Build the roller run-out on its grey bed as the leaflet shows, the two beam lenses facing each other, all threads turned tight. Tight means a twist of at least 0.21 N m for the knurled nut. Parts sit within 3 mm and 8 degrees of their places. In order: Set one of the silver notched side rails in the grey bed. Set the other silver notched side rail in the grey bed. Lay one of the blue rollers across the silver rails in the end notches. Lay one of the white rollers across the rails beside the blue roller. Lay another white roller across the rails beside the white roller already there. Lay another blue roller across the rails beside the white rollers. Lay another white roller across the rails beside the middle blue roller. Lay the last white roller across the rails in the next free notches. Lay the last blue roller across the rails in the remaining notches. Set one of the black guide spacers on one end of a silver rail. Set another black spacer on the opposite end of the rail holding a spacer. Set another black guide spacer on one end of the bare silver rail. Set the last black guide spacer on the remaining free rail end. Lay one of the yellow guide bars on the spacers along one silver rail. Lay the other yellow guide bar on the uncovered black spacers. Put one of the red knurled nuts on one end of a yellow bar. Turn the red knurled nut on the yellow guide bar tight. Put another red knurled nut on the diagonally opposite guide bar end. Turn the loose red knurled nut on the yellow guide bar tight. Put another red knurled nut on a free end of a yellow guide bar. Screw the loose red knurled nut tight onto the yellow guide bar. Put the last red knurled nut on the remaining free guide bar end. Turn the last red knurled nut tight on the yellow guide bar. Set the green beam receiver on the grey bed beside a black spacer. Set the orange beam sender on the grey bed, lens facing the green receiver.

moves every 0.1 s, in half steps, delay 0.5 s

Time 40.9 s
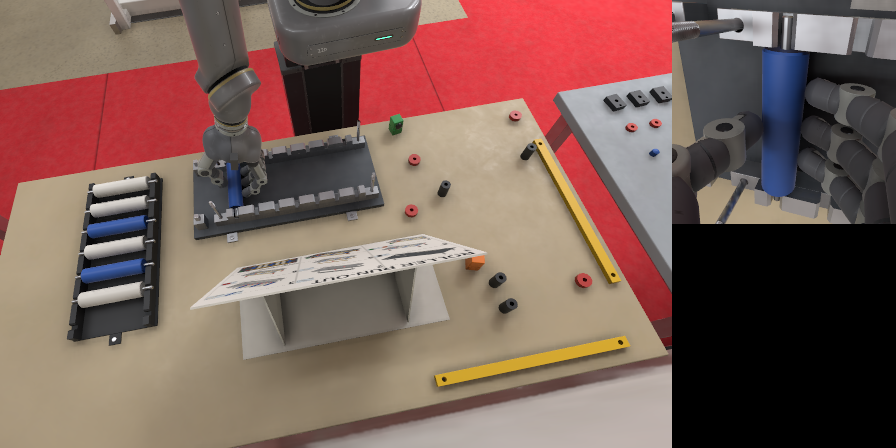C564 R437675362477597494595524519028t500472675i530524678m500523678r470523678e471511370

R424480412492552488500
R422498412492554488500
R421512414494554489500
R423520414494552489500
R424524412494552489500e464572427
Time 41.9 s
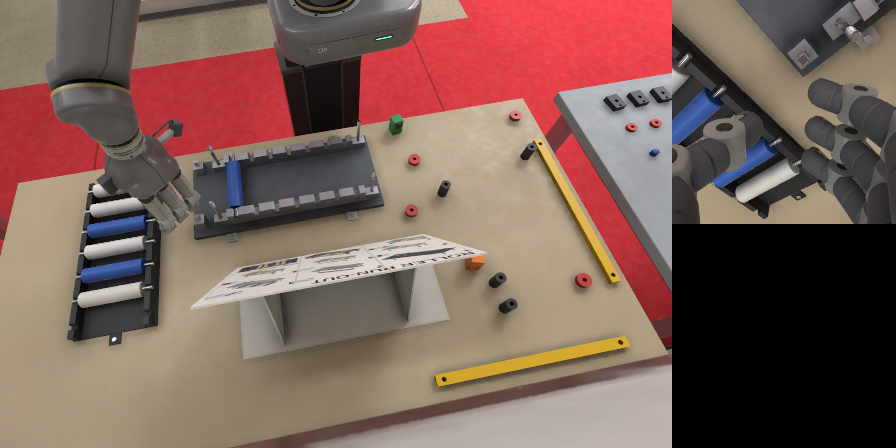C564 R410655331490599495580505441031t500472675i530526678m500527678r470526678e475513367

R444520438497538491500
R459514454497528493500
R478508476496516497500
hold
hold
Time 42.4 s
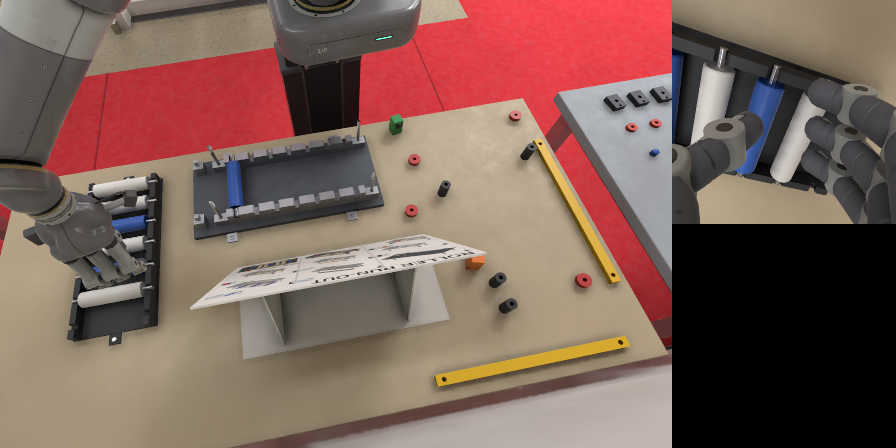C564 R390663307498600495541496409031t500472675i530526678m500527678r470526678e463538349

R500498502500500502500
hold
hold
R498526502
R498552502e495532491
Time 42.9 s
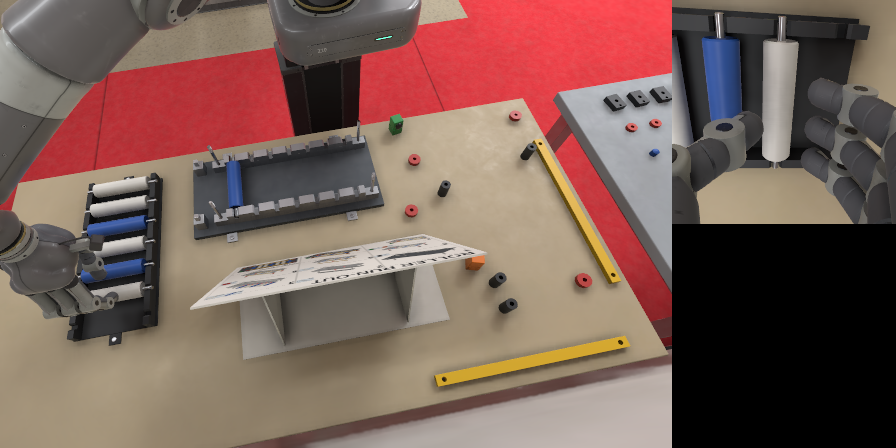C564 R380667297502600494520494402031t500472675i530526678m500527678r470526678e454552346

R500562502e494538489
R500552498e493532493
R500528500
R502508502
Rt500499501
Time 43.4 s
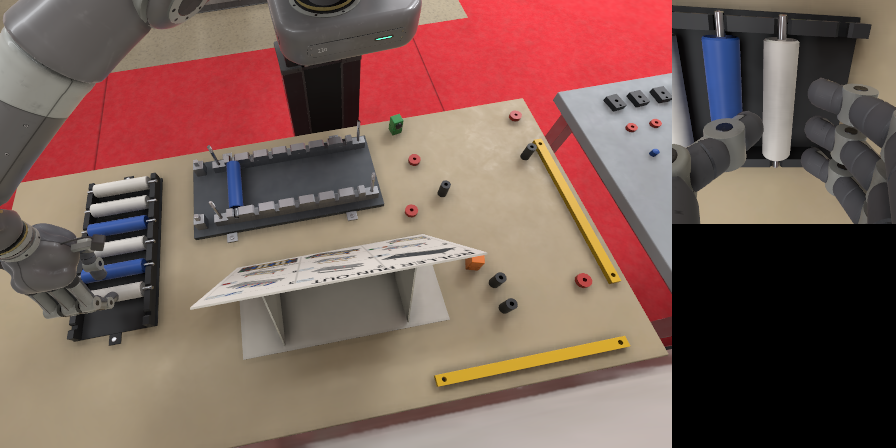C564 R380668297501600494520494402031t500472675i530526678m500527678r470526678e454553346

Rt500498501
hold
Rt500498501i500499500m500497499r500498500
R500502500i500496501m500494500r500495500
R500504500t500499501
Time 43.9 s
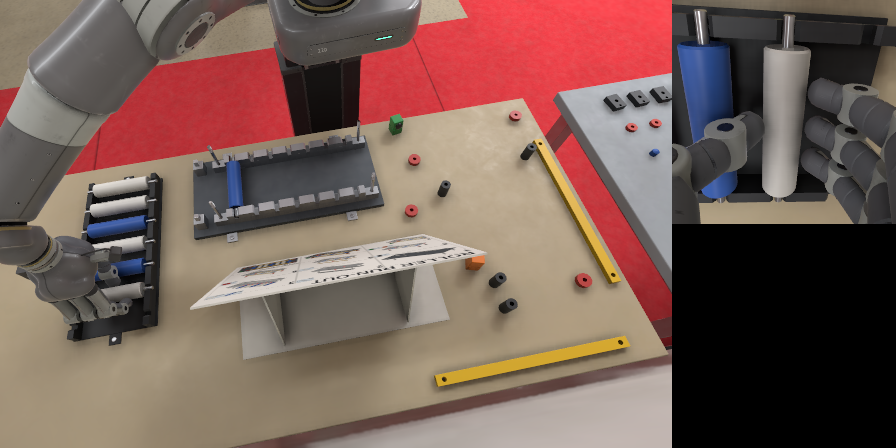C564 R380679297501600494520494402030t500473675i530526678m500527678r470526678e453560344

Ri500495500m500495500r500495500
R500506502t500505499i500497499m500497499r500498499
Rt500514495i500494497m500493497r500494497
Rt500522491i500490496m500489496r500490496
R500484502t500522491i500489496
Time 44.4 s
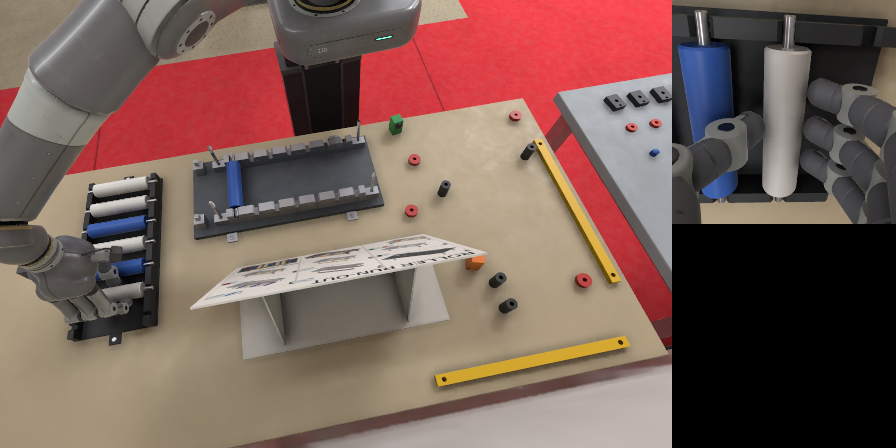C564 R380679297501600494520494402028t500473675i530525678m500524678r470525678e453560344

R502454502500498500500t500522491i500488496m500488496r500488496
R523436510498488502500
R555436522497476504500
R584446531499468506500e568406518
R603454540499464506500e575404527
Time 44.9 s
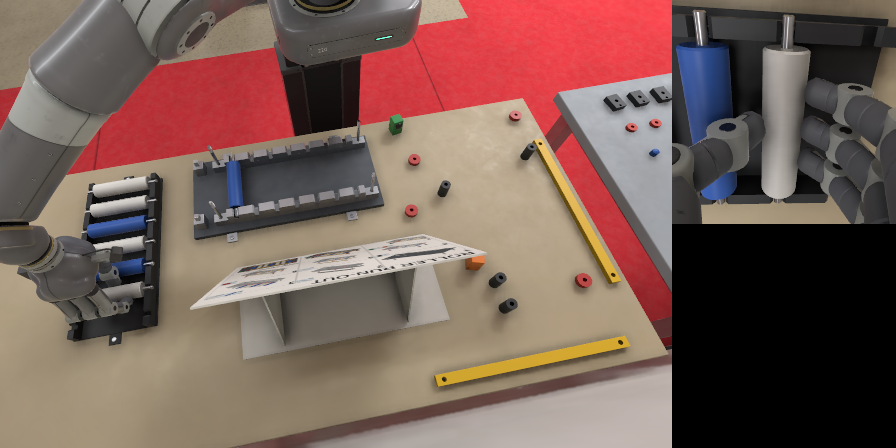C564 R380680297501600494520494402024t500475675i530522678m500522678r470522677e453560344

R614460546499462506500e573404539
R616460546501460506500e569408546
R616460544501460504500e566416554
R616460544501460504500e563422559
R614460546501460506500e562428567
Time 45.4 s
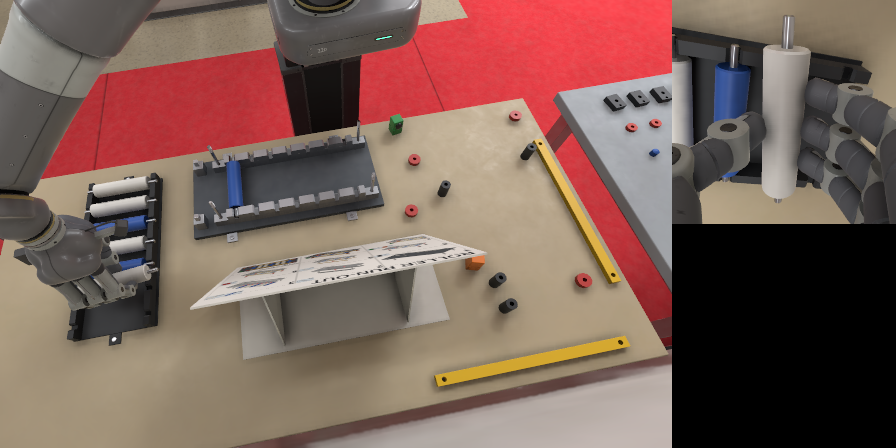C564 R391666301500600492535493407024t500475675i530522678m500522678r470522677e462541347

R614460546501460506500e559432573
R616462546501462506500e556440577
R614460546501462506500e555444582
R612462546503462507500e548452585
R608464543503462507500e540460588
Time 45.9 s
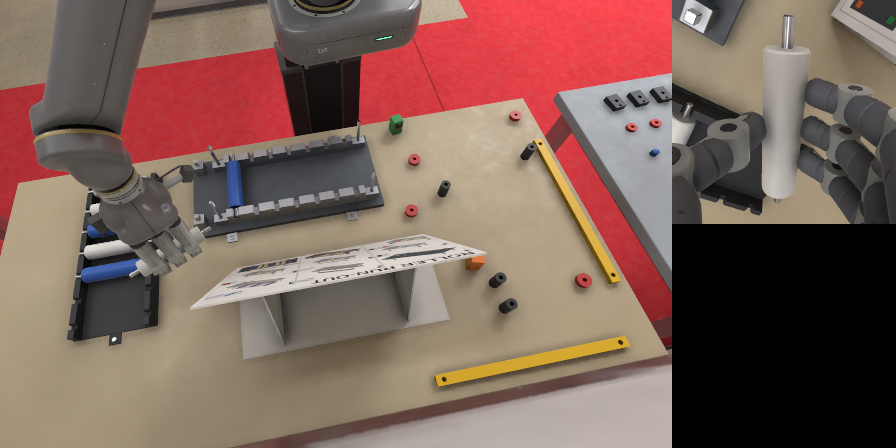C564 R422655314497599490567494426024t500475675i530522678m500522678r470522677e481516362

R593468536501468506500e529466582
R578472530501474504500
R550482519502482502500
R519494507
R502500500
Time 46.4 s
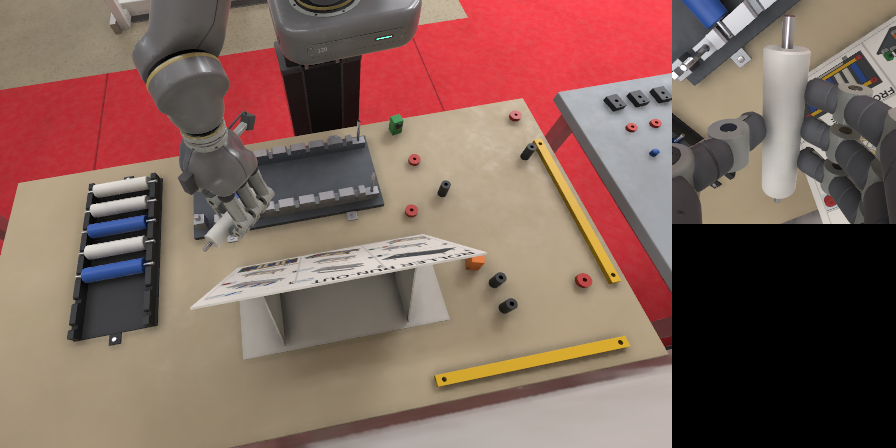C564 R454644326494599488590500456024t500475675i530522678m500522678r470522677e496499385

hold
hold
B500500495
B500500482
B500500465
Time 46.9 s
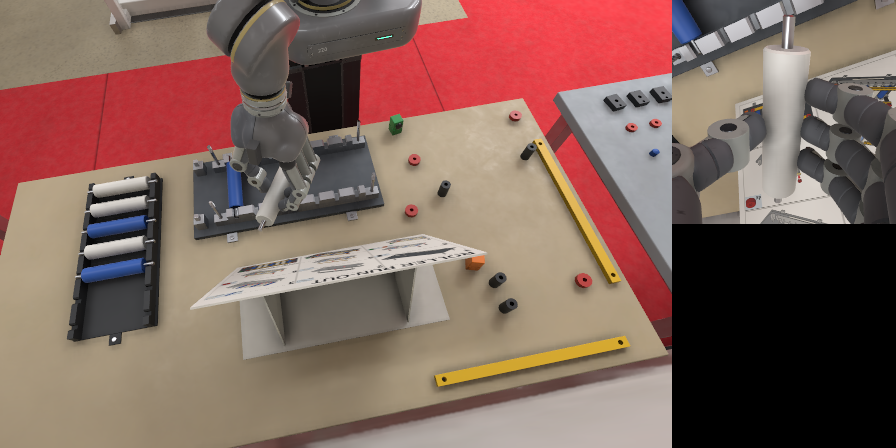C564 R471638333493599487597504476024t500475675i530522678m500522678r470522677e500493400

B500500451
R498498500 B500500441
R498498500 B500500436
Rm500487496r500489497 B500500436
B500500442
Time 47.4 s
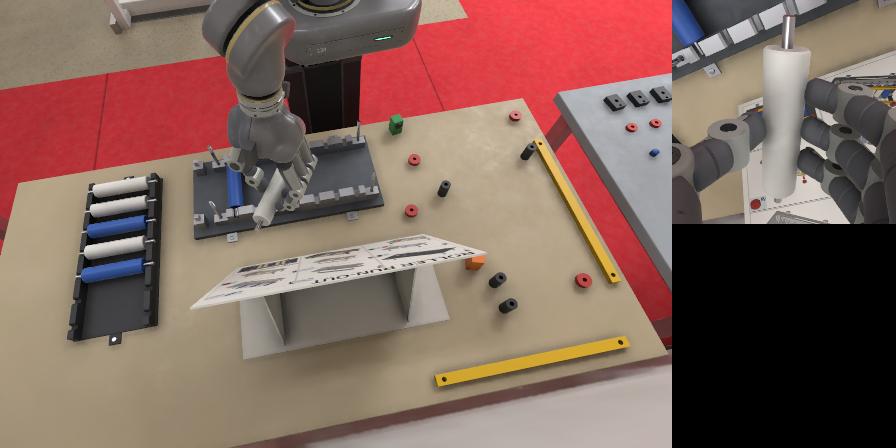C564 R469638334492599487596504473024t500475675i530522678m500522678r470522677e499493400

B500500452
B500500467
B500500484
R502500500 B497500491
B490500481
